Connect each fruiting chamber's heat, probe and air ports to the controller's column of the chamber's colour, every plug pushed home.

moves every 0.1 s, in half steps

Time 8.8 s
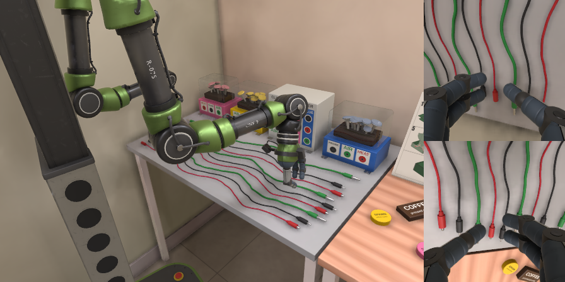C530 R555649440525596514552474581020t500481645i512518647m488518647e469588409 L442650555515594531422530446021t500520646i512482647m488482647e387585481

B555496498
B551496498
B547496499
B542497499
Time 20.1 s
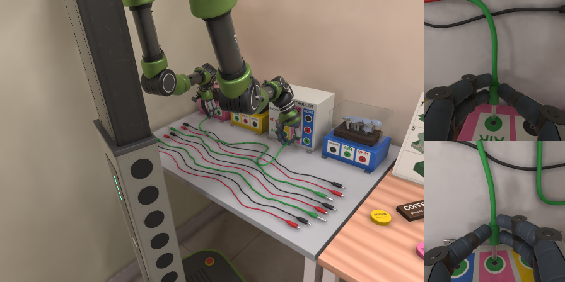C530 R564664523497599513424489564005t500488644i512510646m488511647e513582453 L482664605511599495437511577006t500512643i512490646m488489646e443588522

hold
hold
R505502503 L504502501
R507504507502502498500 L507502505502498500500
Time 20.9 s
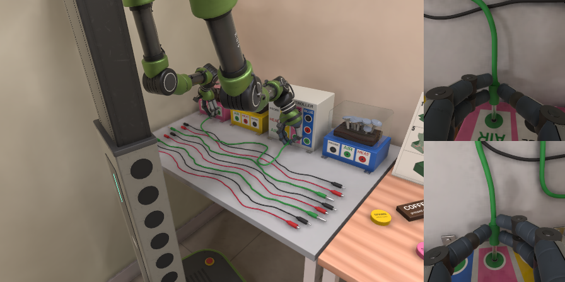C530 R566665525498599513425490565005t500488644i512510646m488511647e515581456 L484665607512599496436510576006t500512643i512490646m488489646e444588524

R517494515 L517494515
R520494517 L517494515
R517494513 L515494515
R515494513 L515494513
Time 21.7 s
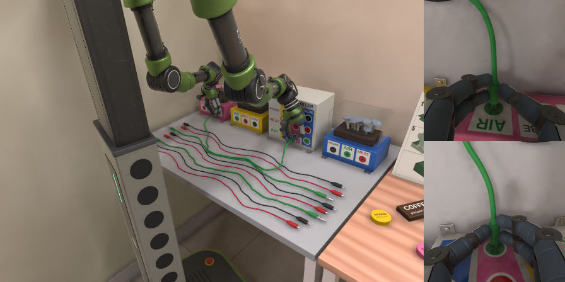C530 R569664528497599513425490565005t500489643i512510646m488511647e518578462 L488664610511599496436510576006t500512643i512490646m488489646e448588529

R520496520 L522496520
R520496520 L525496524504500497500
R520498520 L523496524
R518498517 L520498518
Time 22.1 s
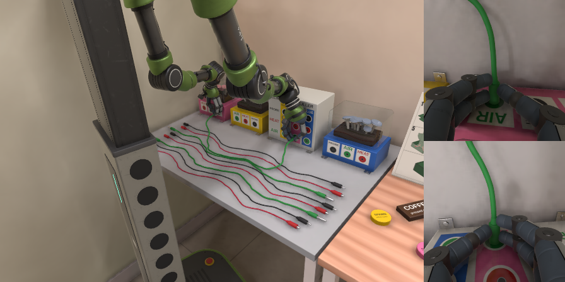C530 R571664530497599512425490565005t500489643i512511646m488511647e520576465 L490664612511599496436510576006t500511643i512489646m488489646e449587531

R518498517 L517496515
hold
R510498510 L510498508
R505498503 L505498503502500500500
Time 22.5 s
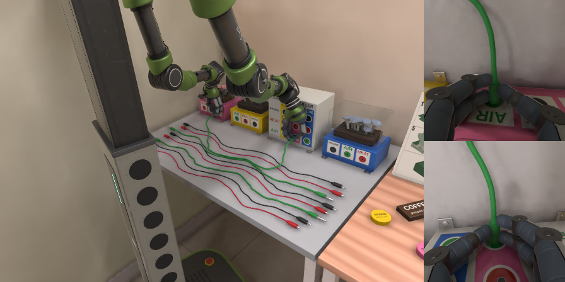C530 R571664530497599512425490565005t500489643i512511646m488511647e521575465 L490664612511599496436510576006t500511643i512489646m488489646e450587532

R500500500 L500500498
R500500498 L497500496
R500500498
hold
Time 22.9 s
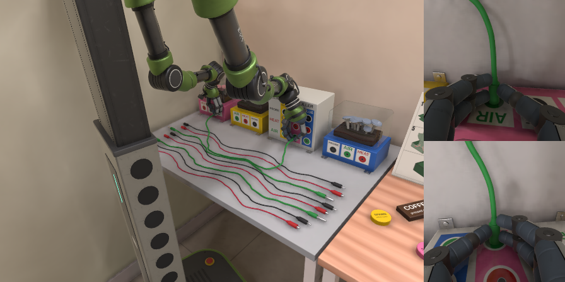C530 R571664530498599513425490565005t500489643i512511646m488511647e520577463 L490664612511599496436510576006t500511643i512489646m488489646e449587531

hold
R500500498500500500500
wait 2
Rt500518492m500483492 L500498498i500516493
R499496496t500512495i500489495m500488494 L499496496t500488495i500510496m500511495
R502482489t500501500i500500499m500499498 L493480495t500499499i500500499m500501498
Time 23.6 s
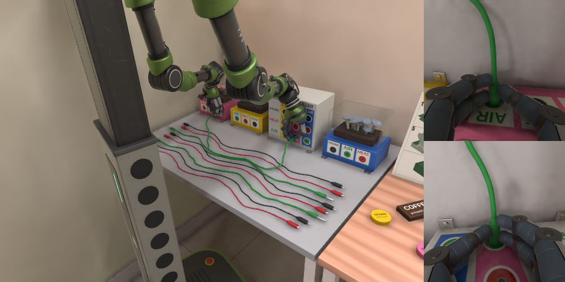C530 R571664530498599513425490565005t500489643i512510646m488511647e519577463 L490664612511599497436510576006t500511643i512490646m488489646e448588530

R503464475500502500500t500493501i500507500m500506499 L483462495500498500500t500507502i500493501m500494500
R512454447500512500500t500492502i500508500m500507500 L460452492500488500500t500508502i500492500m500493500
R518456417500524500500 L438454488500478502500i500492501m500492501
R523468400500536500500 L426466484500466502500m500496501
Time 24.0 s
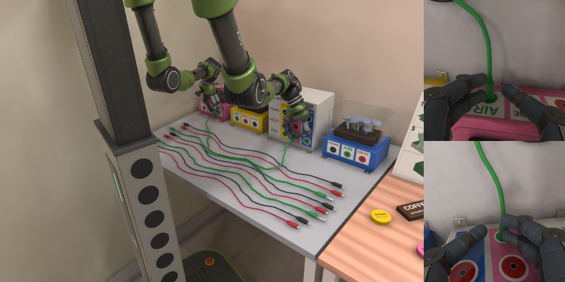C530 R573658524498599513428490569018t500482645i512517646m488517646e517581456 L485658612511599497432510573019t500518645i512483646m488483646e446588527

R522480396500544500500i500501500 L423478483498458502500i500499500
R519490398500548500500 L427488480498452502500
R514494404500550500500 L433492479498450502500
R510494408498552500500 L437494478499448504500
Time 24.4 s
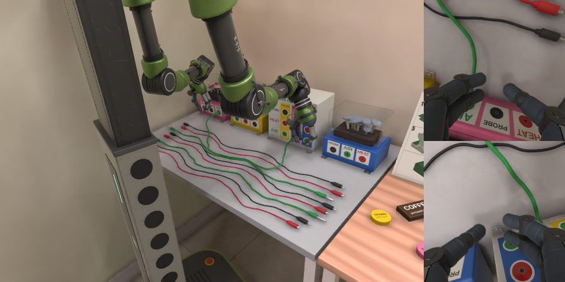C530 R576656508501599514447489584021t500481646i512519646m488518647e515584447 L473656609511599499417510554022t500520646i512481646m488481647e443588523

R505494411498552500500 L438492478499448504500
R501494414498552502500 L440494475499450504500
R498494417500552502500 L442496475498450502500
R498496417500552502500 L444496476498450502500
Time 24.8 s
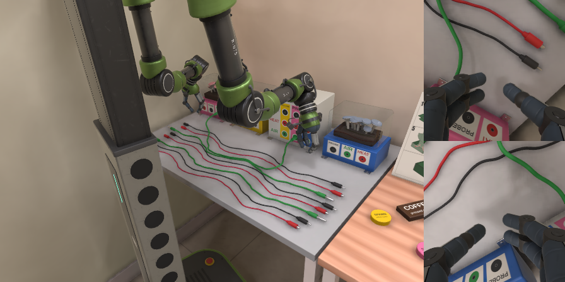C530 R577655496504599512470489595021t500480646i512519646m488518647e512586440 L465655606509600501406508532022t500520646i512481646m488481647e441589520

R496496419500550500500 L446496476498450502500
R496498419500550500500 L446498476499450504500
R496498419500552500500 L446498476499450504500
R495500415502552498500 L444500476499448504500
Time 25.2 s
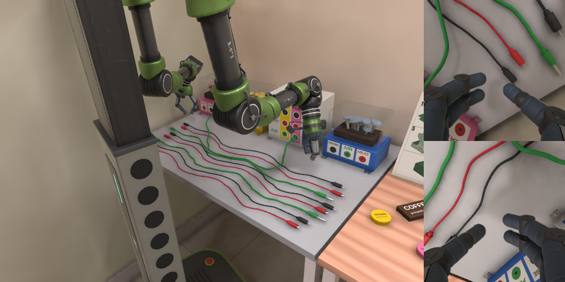C530 R576655481507599511502489599021t500480646i512519646m488518647e509587435 L455655602507600503400507502022t500520646i512481646m488481647e441589519

R497502413503550495500 L444502476500448502500
R494504409505550495500 L444506476500448502500
R494508407505550495500 L444510476498450502500
R494516407505552497500 L444516476498450502500
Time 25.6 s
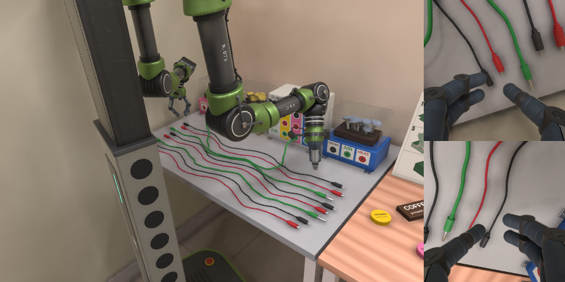C530 R576655467513599511529486595021t500480646i512519646m488518647e504588428 L446655599505600505404506473022t500520646i512481646m488481647e440589517

R497524411502552500500 L444524476499450504500
R496538419499550504500 L449536478499452504500
R499548431495546507500 L455548480498454502500
R498554449496538509500 L469552486498460502500
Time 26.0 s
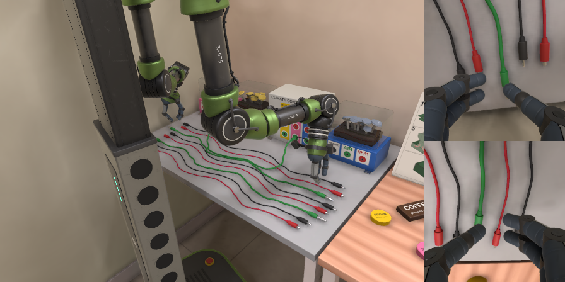C530 R576661454514599507554486583021t500480646i512519646m488518647e501588426 L438661595502600505414504449022t500520646i512481646m488481647e441589518

R500550467496530509500 L480548492500468502500
R499536484497520507500 L489534496500478502500
hold
hold
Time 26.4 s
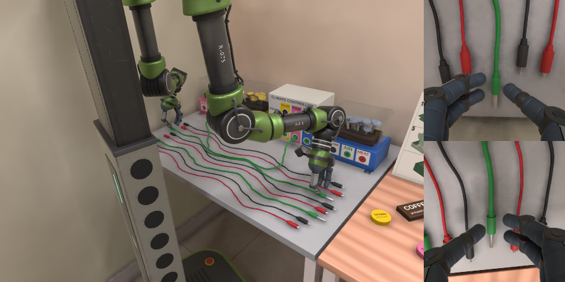C530 R576667450511599504565490575021t500480646i512519646m488518647e505588427 L436667595500600505423503437022t500520646i512481646m488481647e441589520

hold
hold
hold
R500508498498500502500 L498508498
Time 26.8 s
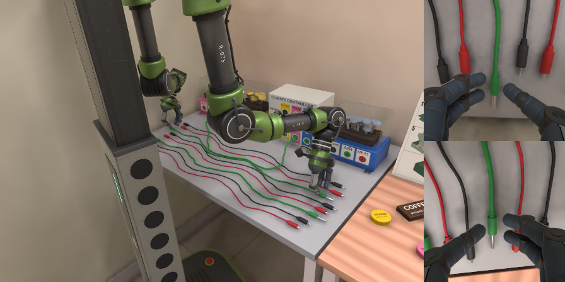C530 R575668450511599504565490575021t500480646i512519646m488518647e505588427 L436667595500600505423503436022t500520646i512481646m488481647e441589520

R500516498497500505500 L498516500500502498500
R500522498495502507500 L498524500
R500524498495502507500 L498526500
R500522500495502507500 L498524498
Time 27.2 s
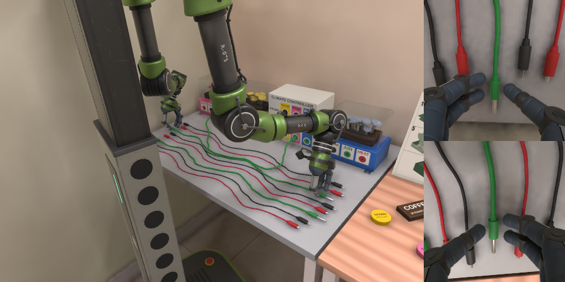C530 R576671450508600502566494575021t500480646i512519646m488518647e508588429 L435671595501600505423504437022t500520646i512481646m488481647e441588521

R500518500497502507500 L498520498
R498512498
L498506498
hold
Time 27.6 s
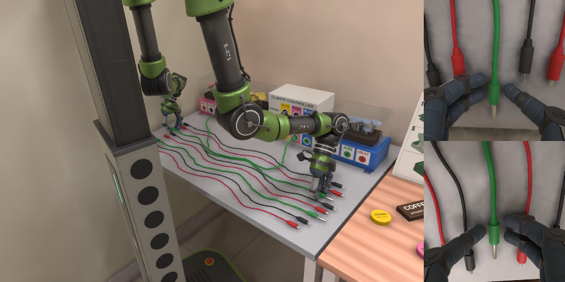C530 R576673450505600500567497574020t500481645i512519646m488518647e511587430 L435673595501600505423504437021t500519645i512481646m488481647e441588522

Rt500499500
hold
hold
Rt500504501i500495500m500495500 Lt500496500i500504500m500506499
hold
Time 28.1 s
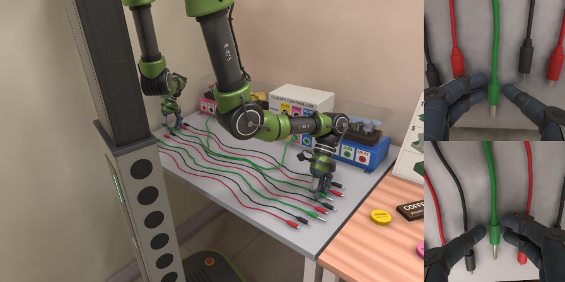C530 R575673450504600500567497574018t500482645i512517647m488517647e511587430 L435673595501600505423503437018t500518645i512483646m488483647e441588522

Rm500495500 Li500504500m500506500
Rt500506500i500495500m500495500 Lt500496500i500504500m500505500
Rt500504498i500498499m500497499 Lt500496500i500504500
Rt500511495i500492497m500492497 Li500504500
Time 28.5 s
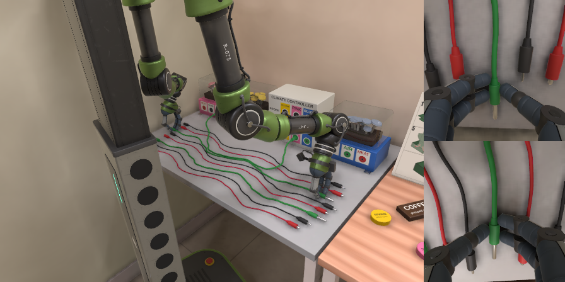C530 R575673450504600500567497574010t500486646i512513646m488513647e511587430 L435673595501600505423504437011t500515645i512487646m488488647e441588522

Rt500518492i500487495m500486494 Lt500494497i500504498m500506497
Rt500521490i500484493m500483492 Lt500486494i500510496m500512495
Lt500479489i500516493m500518492
hold
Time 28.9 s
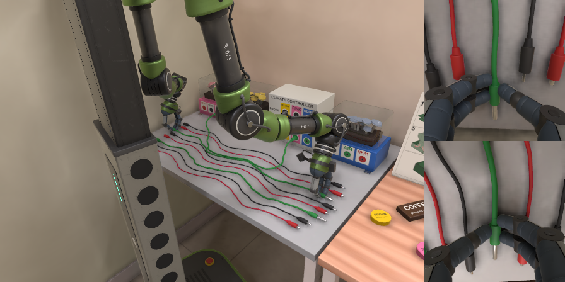C530 R575673450504600500567497574005t500489644i512511646m488512646e511587430 L435673595501600505423504437006t500512643i512489646m488489646e441588522

Lt500481491
hold
hold
R500484500501498496500 L500484500
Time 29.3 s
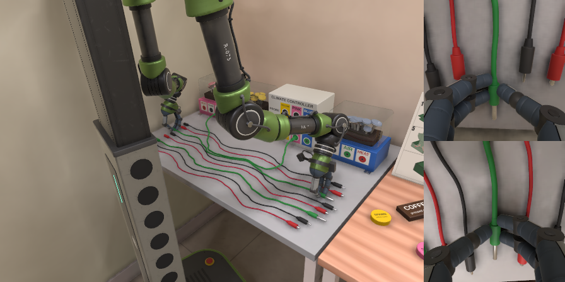C530 R575673450505600500567497574005t500489644i512511646m488512646e511587430 L435673595501600505423504437006t500511643i512489646m488488647e441588522

R500466502504496491500 L502466502500502500500
R505444507507486486500 L510442508500512500500
R511430516509476484500 L519424515500524500500
R523426532509466484500 L533422524500534498500
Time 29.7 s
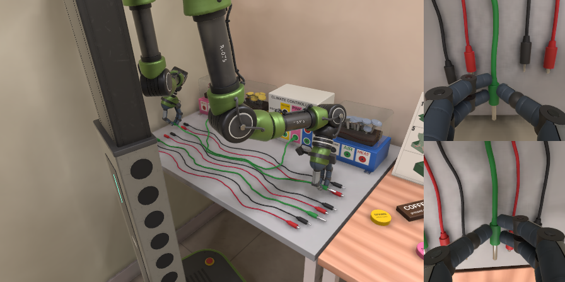C530 R577666451510599504562491578005t500489644i512511646m488512646e506588428 L437666596501600505419504441006t500511643i512489646m488488647e441589520

R530430551508458488500 L547430531502542498500
R535444573507454495500 L562448533502546498500
R530460588504452501500 L571464531502548498500
R515474597501452506500 L575476520502550498500
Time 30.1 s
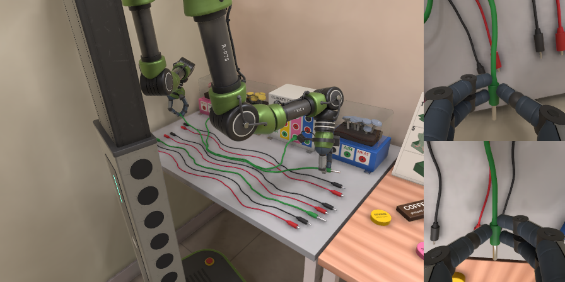C530 R582656463512599511539485591005t500489644i512511646m488512646e507588429 L447656602503600505407505465006t500511643i512489646m488488647e441588522

R497484600500450508500 L575484510501550496500
R483490597500450508500 L573490498499550496500
R472494593500450508500 L571494490499548496500
R466494588503450505500 L570494484501548496500
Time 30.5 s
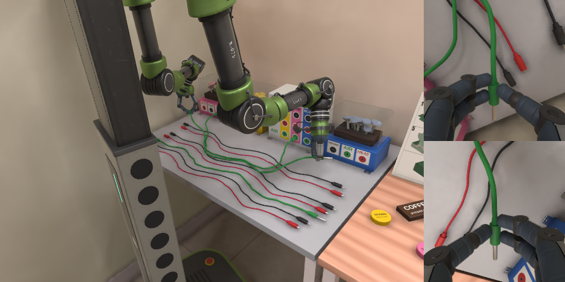C530 R580655479505599512513487598005t500489644i512511646m488512646e512587435 L459655602506600503401506491006t500511643i512489646m488488647e442588522

R463496583505450503500 L569496480501548496500
R461496579506450501500 L569496476501550496500
R460498575508450500500 L568496474502550498500
R460498575508452500500 L566496473502548498500
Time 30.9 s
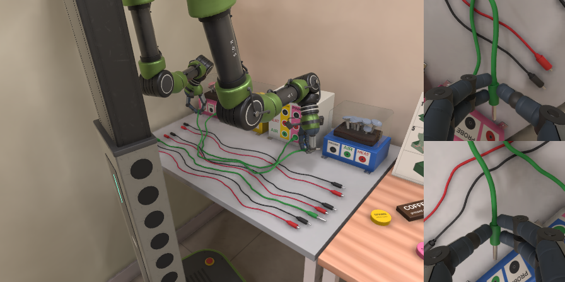C530 R574654492500599516486484598005t500489644i512511646m488512646e512586438 L470654598508600502402508519006t500511643i512489646m488488647e441589519

R460498575508452498500 L568498472501548496500
R458498576508450498500 L568498470501548496500
R456498576508450498500 L569500468501550496500
R452500579508450500500 L571502466501550496500
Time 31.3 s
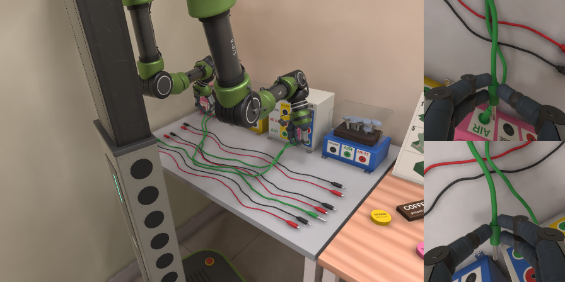C530 R567654505496598519460481590005t500489644i512511646m488512646e511586441 L481654594510600500411509544006t500511643i512489646m488488647e440589517

R451502583508450500500 L572506463499550496500
R450506587508450498500 L573514459500548498500
R449512592510452498500 L575522455502548498500
R449528592508454498500 L576532452501546496500
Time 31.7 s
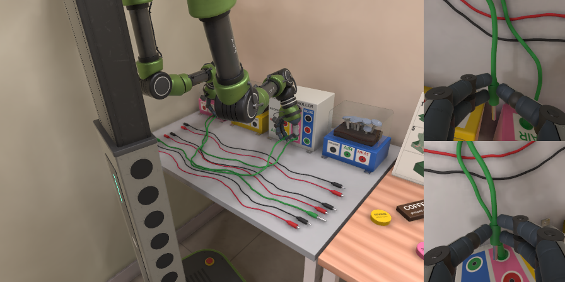C530 R559656519491597521437478575005t500489644i512511646m488512646e510585446 L493657588511599498426509566006t500511643i512489646m488488647e439589517

R452542589508458500500 L574538453501542496500
R468548574 L566540462499528496500
R482546553504484499500 L552538475500516498500
R494532530 L532526486
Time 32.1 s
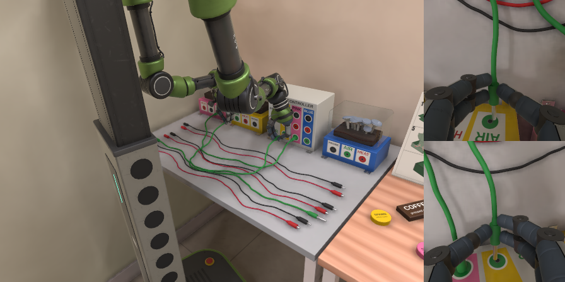C530 R555662530487597522427476564005t500489644i512511646m488512646e512582454 L503662582511599496436510577006t500511643i512489646m488488647e441589519

R498518513 L517514493
hold
hold
hold
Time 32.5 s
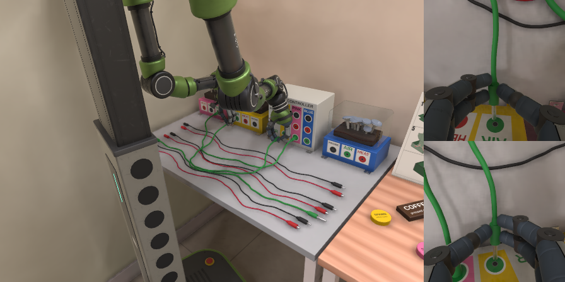C530 R555665532488597522426476563005t500489644i512511646m488512646e513582456 L505664582511599496437511577006t500511643i512489646m488488647e442589520

hold
R502500502 L501500504
R507502505502498502500 L504500509
R510502508 L509500513
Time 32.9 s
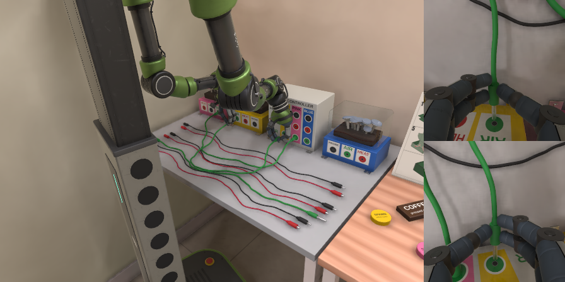C530 R555665533487597522426476562005t500489644i512511646m488512646e513581456 L505664583511599496437511577006t500511643i512489646m488488647e442588520

R512500510 L511500512
R515498513500500500500 L513498514
R517496513 L515498513
R517494515 L518496517
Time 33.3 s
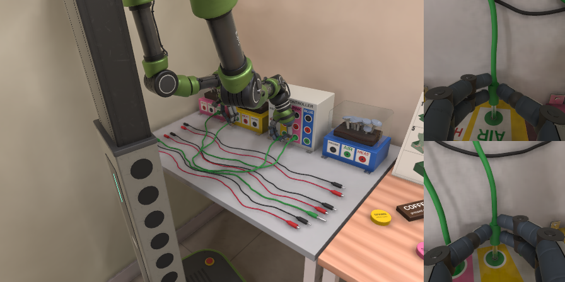C530 R557665535487597522426475562005t500489644i512511646m488512646e515580459 L508665585511599496437511577006t500511643i512489646m488488647e445588522

R517494515 L518494517
R517494515 L515494515
R515494513 L513494514
R515494515 L515496513
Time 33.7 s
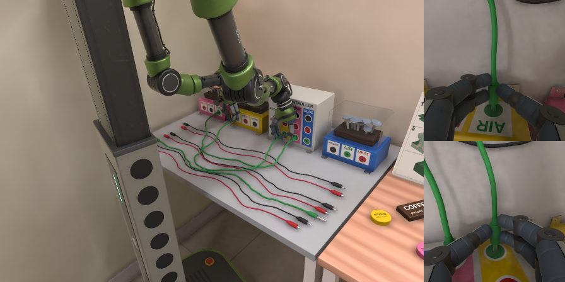C530 R560664537487597522426476562005t500489644i512511646m488512646e517578462 L510664587511599495437511577005t500511643i512489646m488488647e448588524

R517496515502500498500 L515496513
R517496515 L517496515
R518494519 L518496517
R521494522 L520496518504500497500
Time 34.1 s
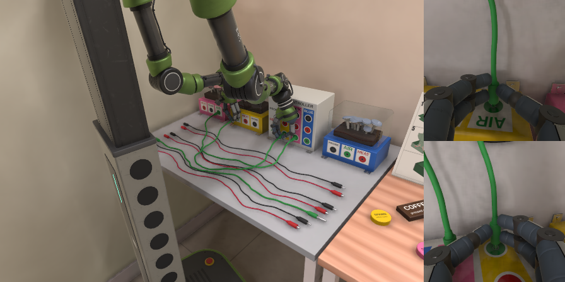C530 R560664537487597521425476562005t500489644i512512646m488512646e518577464 L511664588511599495437511577005t500510643i512489646m488488647e450588526

R523496526 L522498520
R526496528 L522498520
R528496527 L520498520
L518498517
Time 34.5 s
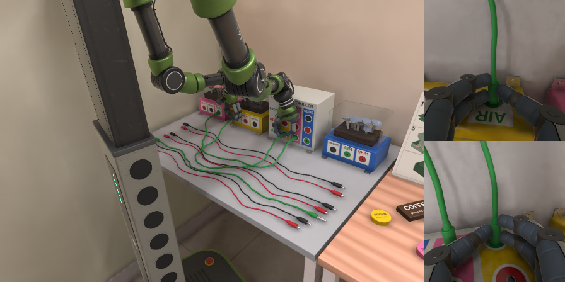C530 R562664539488597522425476562005t500490644i512512646m488512646e519575467 L512664590511599496437510577005t500510643i512488646m488488647e452587527

L515498513
R508498511 L510498508502500498500
R503498504 L502500502
R500498500 L500500498500500500500
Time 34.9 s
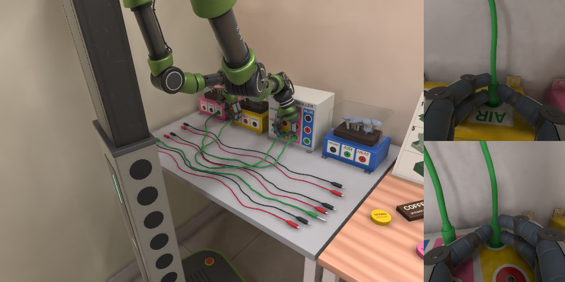C530 R562664539487597522425476562005t500490644i512512646m488512646e520575467 L512664590511599496438510577005t500510643i512488646m488488647e451588527

R497500496 L497500496
hold
R498498498 L497498496
hold
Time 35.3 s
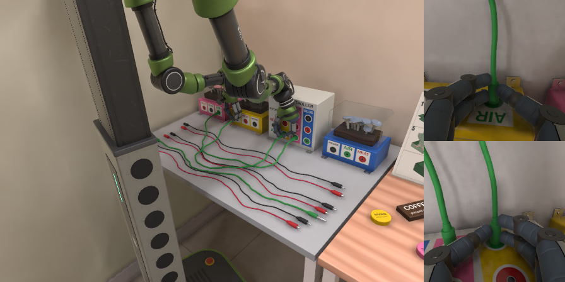C530 R562664539487597522425476562005t500490644i512512646m488512646e519576465 L512664590511599496437510577005t500510643i512489646m488488647e451588526

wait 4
L497500496
L497500495
hold
hold
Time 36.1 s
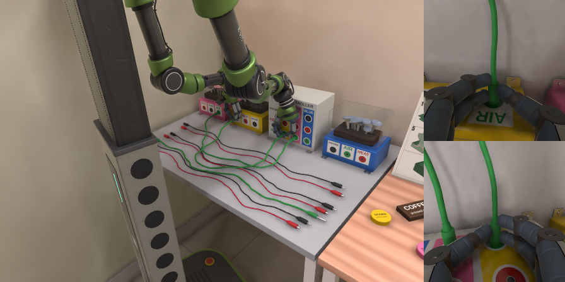C530 R562664539488597523425476562005t500490644i512512646m488512646e518577465 L512664590511599496437510577005t500510643i512489646m488488647e450588526

Rt500515492i500486494m500485493 Lt500485493i500514494m500516493
R497496496t500506497i500494497m500493497 L495494497t500495498i500506497m500507496
R498480490t500495501i500503500m500503500 L489478496t500505501i500496499m500497499
R497460476500502500500t500491502i500507501m500506500 L475460499500498500500t500509502i500493500m500494500
R495446444498510500500t500491502i500508501m500507500 L447448502500488500500t500510503i500492501m500492501
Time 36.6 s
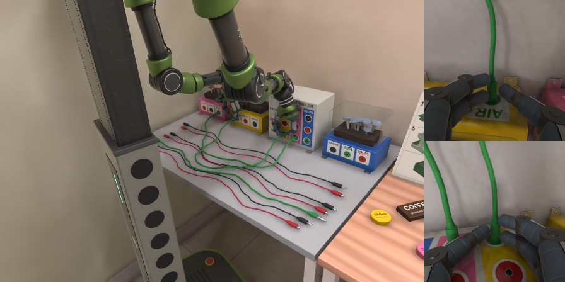C530 R562662538488597523426476562011t500486644i512514646m488514646e517578463 L511662590511599496437510577010t500514644i512487645m488486646e449588525

R491444412496520501500t500494501i500505501 L417446504500478500500t500507502i500495501m500494501
R489456382494532501500m500502500 L393458503500466502500t500502500m500498500
R492472365494542501500 L381472497498456502500
R493486361492548502500 L382484489499450504500
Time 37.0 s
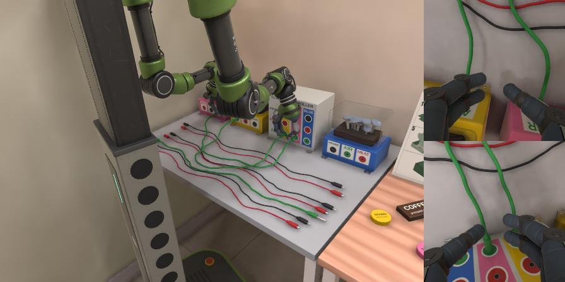C530 R561655523491597522435477573021t500480645i512519647m488519646e512584449 L496655590512599497426511566021t500520645i512482646m488481647e441589519

R497494362492550502500 L386492482499448504500
R499498370492552502500 L393496476499448504500
R500498376492552502500 L399498473499448504500
R499500382492552502500 L403500472501448504500
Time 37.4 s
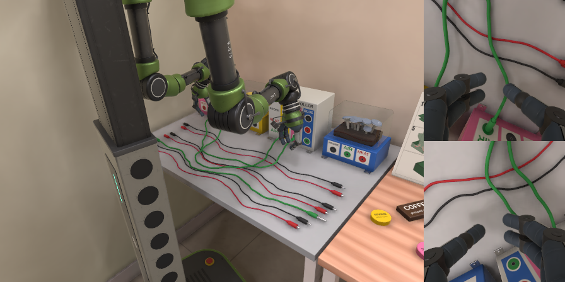C530 R561654502496598520458480589021t500480645i512519647m488519646e506587436 L479654587510599499410510543021t500519645i512482646m488482647e436588512

R499500384490552502500 L407500472501450504500
R498500386490552502500 L408500469501450504500
R500500388492552502500 L410500469499448504500
R500502386494552499500 L410500469499448504500
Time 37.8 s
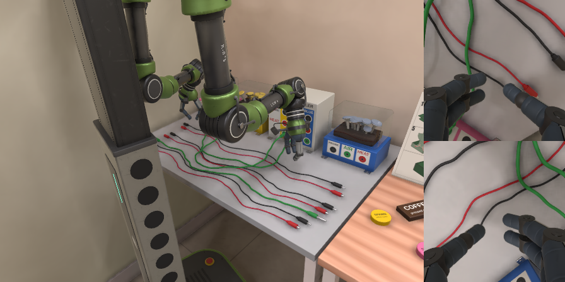C530 R561654481501599516489484598021t500480645i512519647m488519646e501588427 L462654583508600502401508512021t500519645i512482646m488482647e433587505

R499502384495552497500 L410502469498448502500
R499504380497552496500 L408502469498448502500
R498504378497552496500 L408502469499448504500
R500506376495552497500 L406504468499448504500
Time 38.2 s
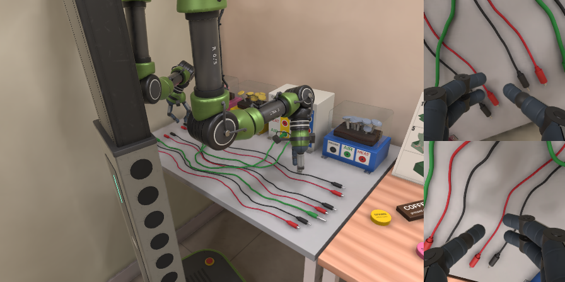C530 R561655462506599514517485597021t500480645i512519647m488519646e493588420 L448654578506600504402507484021t500519645i512482646m488482647e433586499

R500508376493552497500 L404508468499450504500
R500514376492552500500 L402512466499450504500
R500522376492552502500 L398520467499450504500
R501534380491550504500 L397532465499450504500
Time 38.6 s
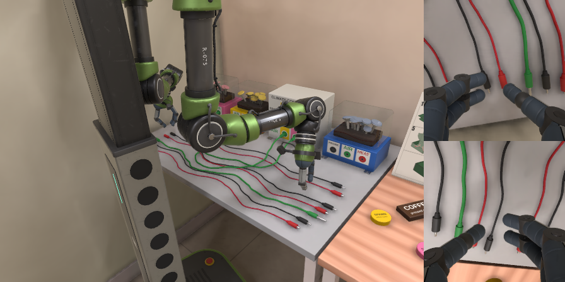C530 R561657442509599508544488589021t500480645i512519647m488519646e487588419 L432657573504600505410505457021t500519645i512482646m488482647e438585494

R500544388489546508500 L402546466499452504500
R501552414490538510500 L423556472501458504500
R501556441492530510500 L447560482501468504500
R500542467493520505500 L471544489500480502500
